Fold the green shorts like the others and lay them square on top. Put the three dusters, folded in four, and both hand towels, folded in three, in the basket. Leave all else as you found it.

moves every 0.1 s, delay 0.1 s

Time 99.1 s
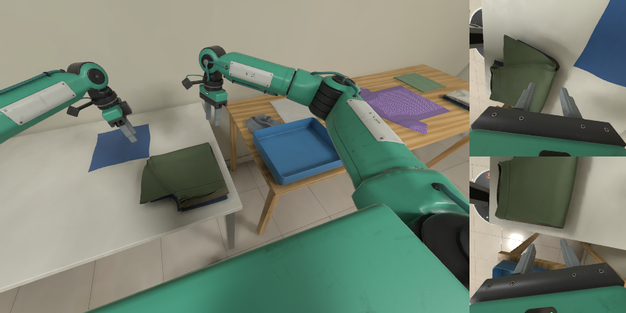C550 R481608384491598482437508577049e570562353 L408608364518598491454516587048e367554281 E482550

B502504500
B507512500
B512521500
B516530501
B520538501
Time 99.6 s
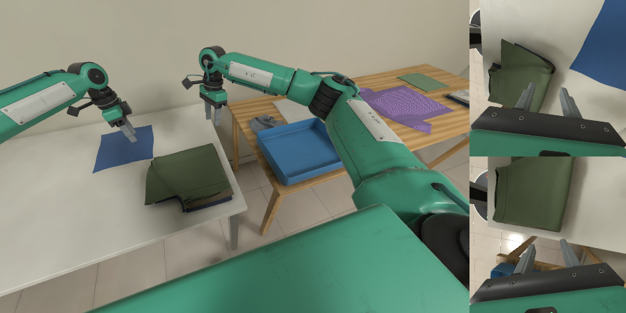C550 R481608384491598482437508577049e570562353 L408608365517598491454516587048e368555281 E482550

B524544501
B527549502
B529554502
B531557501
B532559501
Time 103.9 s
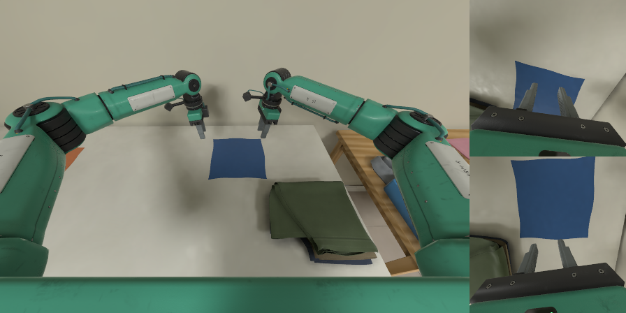C548 R531619387488599495487503599040e605567325 L469620389511599495494506600040e399560325 E500548

R501530504502508499497 L520528502504504500497
R501531502502505499500 L516529501
R501533500 L513530499501501500500
R500531500501501500500 L509529499
R500529500 L506527499501500500500
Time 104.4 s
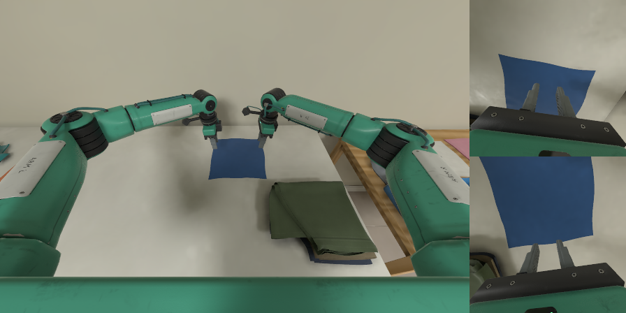C548 R532637389490599500499500600034e604574324 L480637390510599499500501600033e407568328 E500548

R499524499 L504521499
R499517499500500500497 L502515499
R500508499 L500507499
L500501498
hold
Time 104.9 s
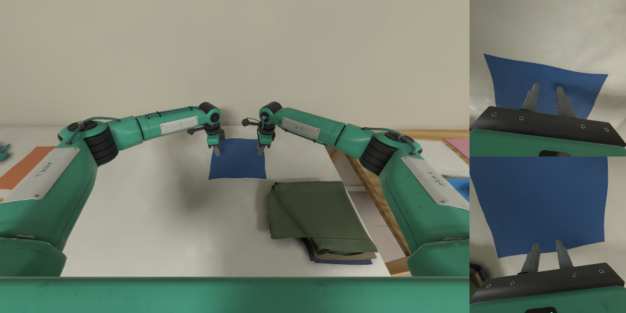C548 R532649389490599500500500600031e602580323 L482648390510599500500500600033e410574327 E500548

hold
R500499499
hold
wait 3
R499499498 L499499499e502498501
hold
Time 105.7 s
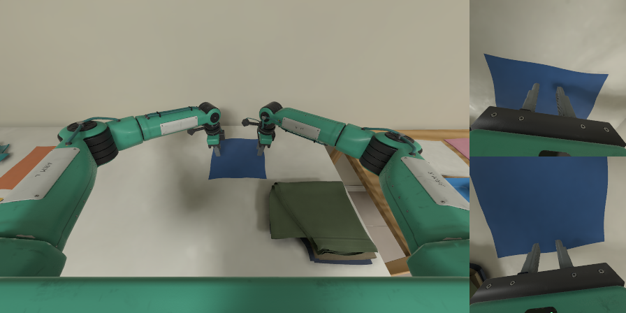C548 R532649389490599500500500600031e602580323 L482647390510599500500500600033e410574328 E500548

hold
hold
hold
R500502499 L499502499
R500507498 L498506499
R499511498 L498510498
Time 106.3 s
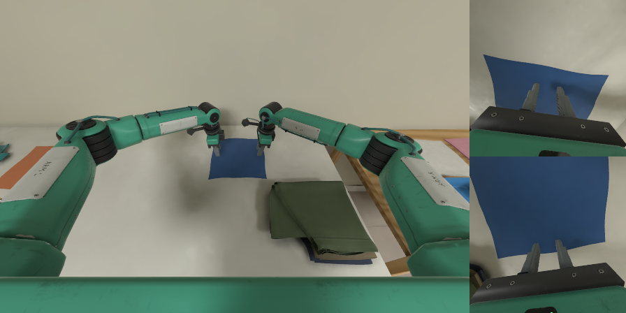C548 R532649389490599500500500600031e602580323 L481648390510599500500500600033e410573328 E500548

R499512498 L498512498
R499512498 L499512499
R500511499 L500511499
R500508499 L500508499
R500505499 L500505499
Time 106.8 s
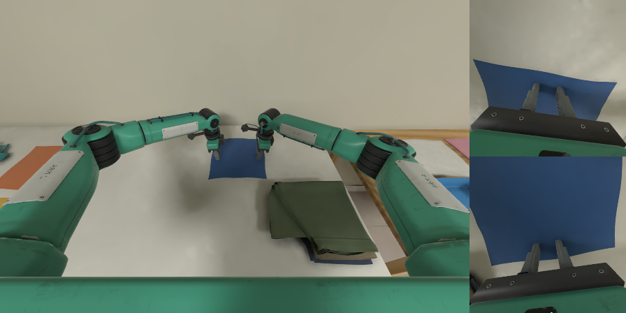C548 R531656389490599500500500600031e601583323 L481655390510599500500500600033e411577327 E500548

L500502499500500500497
L500502499500500500496
hold
hold
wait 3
R500502499500500500491 L499502499500500500494
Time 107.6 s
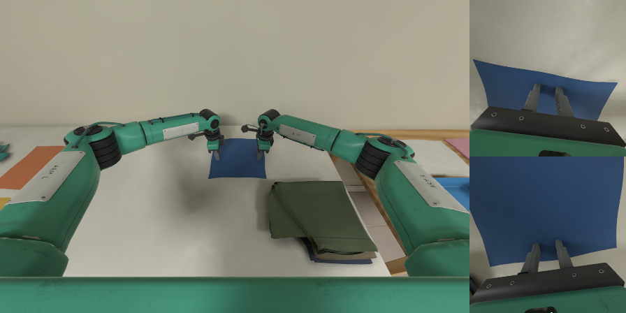C548 R531657389490599500500500600031e601584323 L481655391510599500500500600029e411577328 E500548

hold
hold
R500502499500500500503
R500502499500500500496 L500502499500500500493
hold
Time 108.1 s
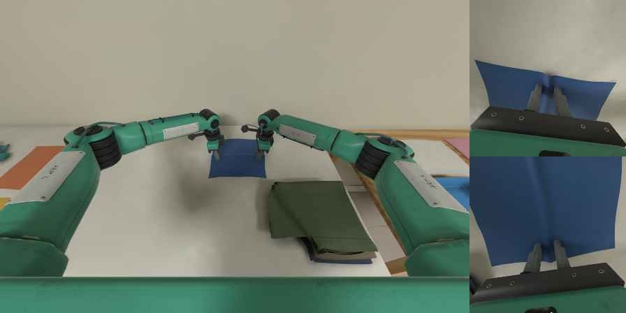C548 R531657389490599500500500600025e600584323 L481655391510599500500500600017e411577328 E500548

hold
hold
R500502499501500500492 L499502499500500499494
hold
hold
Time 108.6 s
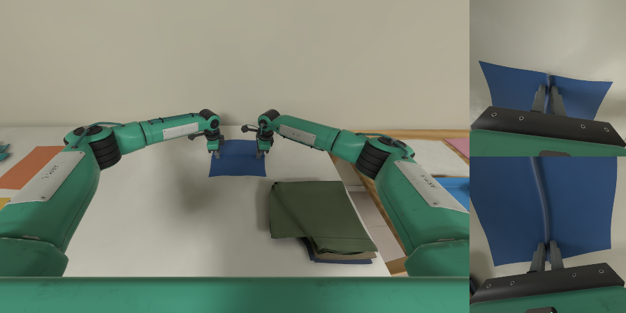C548 R531657389490599500500500600011e601584323 L481655391511599500501500600011e411577328 E500548

R500502499500500500495 L499502499500500500495
R500502499500500500495 L499502499500500501495
R500502499500500500495 L500502499500500501495
hold
hold
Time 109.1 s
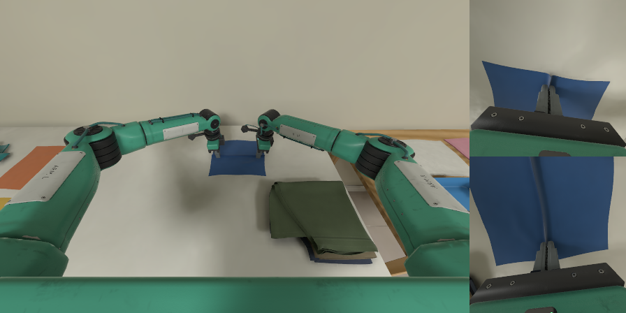C548 R531657389490599500500500600002e601584323 L481655391510599500501500600002e411577328 E500548

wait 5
R500494499 L499494499
R500486499 L499486498
R500477499 L499477499e497487501
R500471498 L500472498
R500471498 L500470498
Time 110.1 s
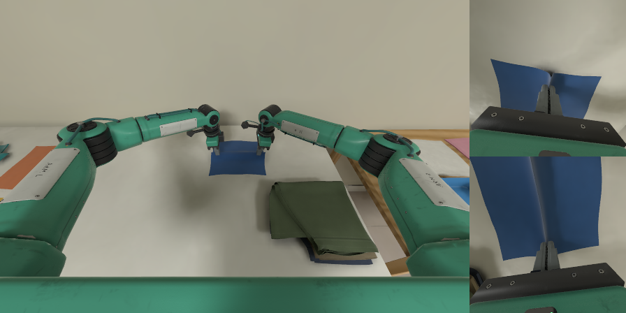C548 R531650389490599500500500600002e602581323 L481648390510599500501500600002e410574327 E500548

R500472499 L500472498
R499473499 L499473499
R498473498 L498474499
R495472497 L494473498
R490472496 L489472497e491485498
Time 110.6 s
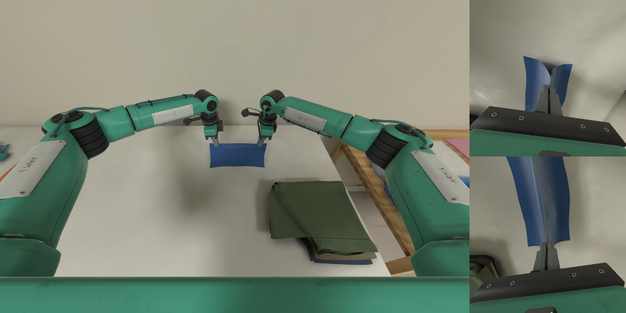C548 R531635388490599500500500600002e604574324 L480633390510599500501500600002e407567327 E500548

R485473496 L484473496e487485496
R482476496 L481476496e486488495
R480482496 L480482496
R480489496 L480489496
R479493497 L479493497500499500500
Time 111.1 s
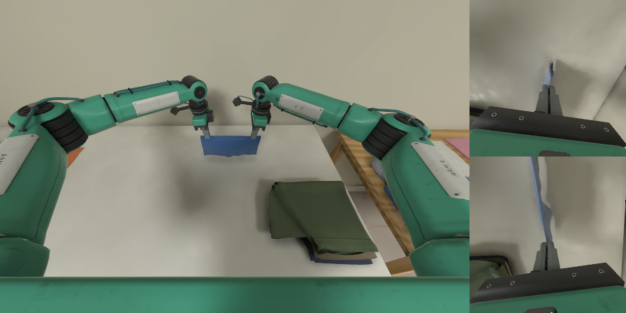C548 R522623387490599500500500600002e600568327 L471621388510599500501500600002e399560325 E500548

R478495497 L478495497
R476496496 L476496497
R475497496 L474497497
R474498497 L473498497
R472498497 L472498497e485497491
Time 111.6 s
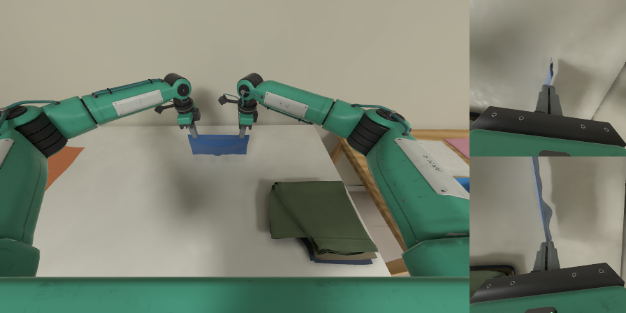C548 R508621386490599500500500600002e590567330 L458619387511599500500500600002e390559320 E500548

R473498497 L473498498
R476498497 L475498498
R480498498 L480499498
R486499498 L486499498
R493499498 L493499498
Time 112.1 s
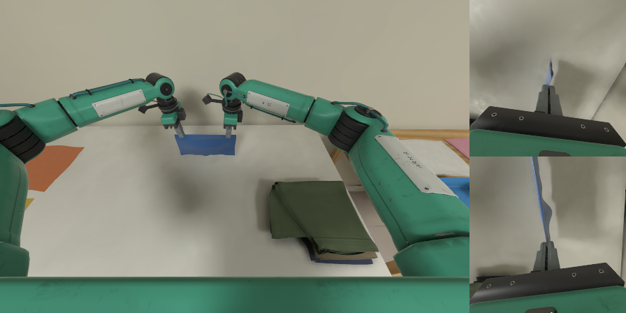C548 R495620385490600500500500600002e579567332 L445619387511599500500500600002e381558315 E500548

hold
hold
hold
R501499499
R502499499
L501499500
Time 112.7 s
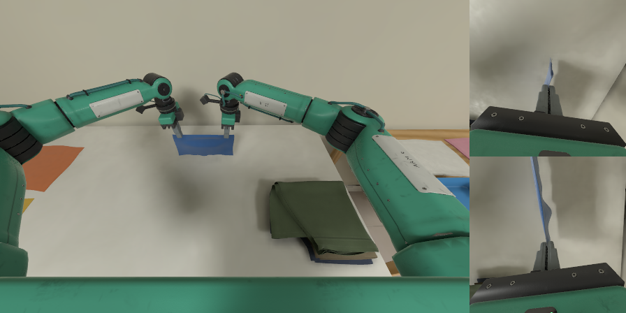C548 R494620385490599500500500600002e577567332 L443619386510599500500500600002e380558314 E500548

R502499500
hold
hold
hold
hold
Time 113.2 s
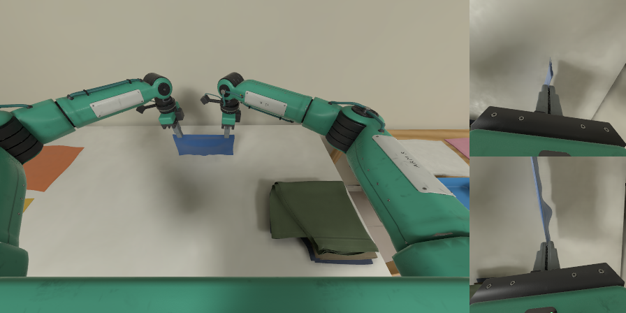C548 R494620385490599500500500600002e577567332 L444619387511599500500500600002e380558314 E500548

hold
R501504494501500500500 L501503494501500500500
R501509490503500500500 L501508490503500500500
R502513486505500500500 L501512485505500500500
R502514483506501500500 L501514482506500500500
R501515481506501500500 L501515481506500500500
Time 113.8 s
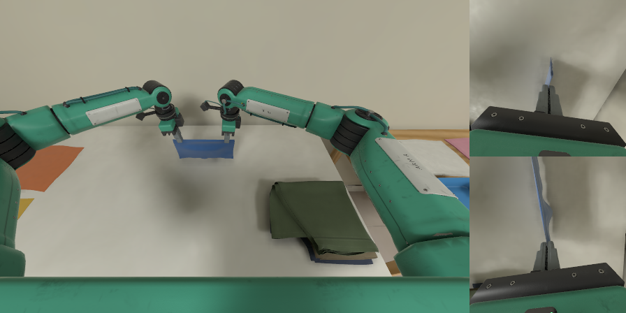C548 R494625381490599506500494600002e580569332 L444623382510599506500494600002e377560311 E500548

R501514481506500500500 L501514481506500500500
R501515480507500500500 L500514481507499500500
R501514480507501500500 L500514480507499500500e487503487
R501513480507501500500 L501513479507500500500
R501513480507500500500 L501512479507500500500
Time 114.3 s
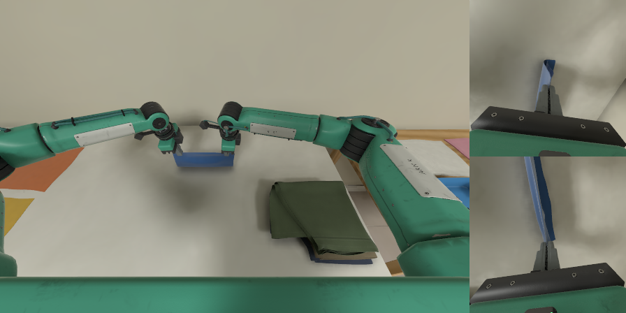C548 R494633371490598519501481598002e587573330 L444632372510598519499481598002e369563304 E500548

R501514480507500500500 L501513479507500500500
R501514480508500500500 L501513480507500499500
R501513480507500500500 L501513480507500499500
R501513480507501500500 L501513479507500500500
R501514480507501500500 L501514479507499500500
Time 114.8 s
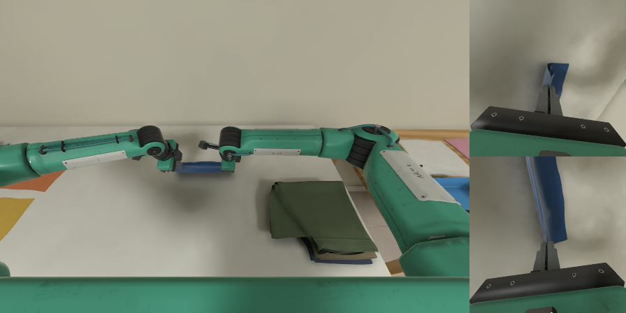C548 R494641360490594532502468595002e591577328 L444640362511594532499468595002e362567296 E500548

R501514481507500500500 L501514480507499500500
R501514481507500500500 L501513481507500500500
R501514480507501500500 L501513480507500500500
R501513482507501500500 L501512481507500500500
R501511484506500500500 L501510483506500500500
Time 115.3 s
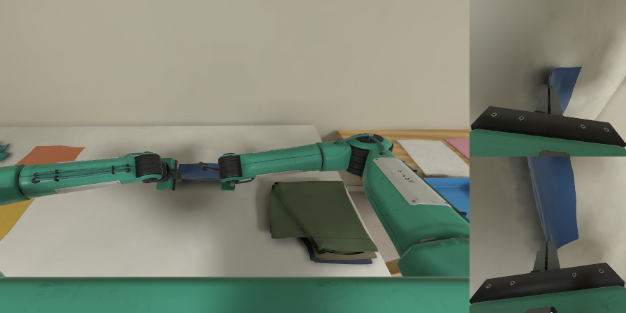C548 R494649350490589544503456590002e591584327 L444648351510589544498456590002e358573289 E500548

R501508487504500500500 L501508487504500500500
R501506491503500500500 L501506491503500500500e498502497
R501503495
hold
hold
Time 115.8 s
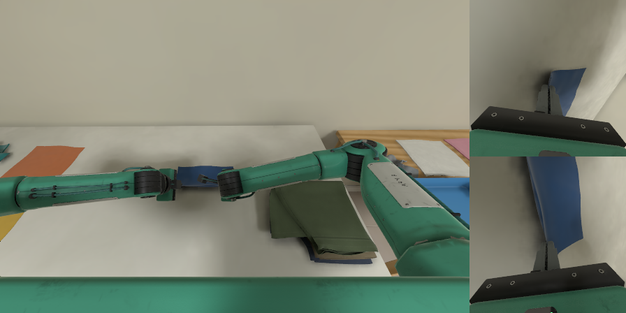C548 R494653345490586550503450587002e590588326 L444651347510586550498450587002e357576286 E500548

hold
R501499498501500500518 L500498497500500500518
R501498495501500500523 L500498494500500500523
R501495487 L501495487
R501492481 L501492481
R502490484499500500500 L501489485500499500500
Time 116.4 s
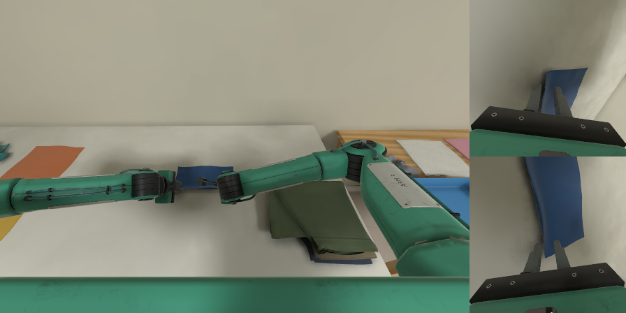C548 R494652341490586550503450586025e590588325 L444650343510586549498450587025e356576284 E500548

R503488490499499500503 L500489494499498499503
R505487495498499500500 L501489499498497499500
R508486496496498499500 L502488500496496499500
R511484496495496498500e511482502 L502486500494494498500
R513482497494496498503 L502485500493493497503
